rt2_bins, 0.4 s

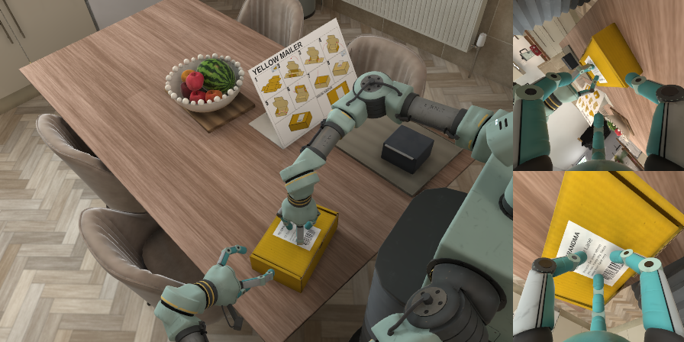R 458 28 90, 3 0 -100, -99 -12 -3, 39, tips 0 -28 146, 25 13 146, -23 13 146. L 456 227 166, -8 -84 -54, 5 54 -84, 88, tips 0 52 146, 45 -25 146, -45 -26 146. Base. Camera 59 575 1127, 46 -47 -75, -78 -61 -9

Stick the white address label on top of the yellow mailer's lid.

0 109 126 127 128 128 128 194 128 128 128 128 128 128 127 128 128 128 128 128 128 128 128 96 128 128 128 128 128 128 128 128 128 128 128 128
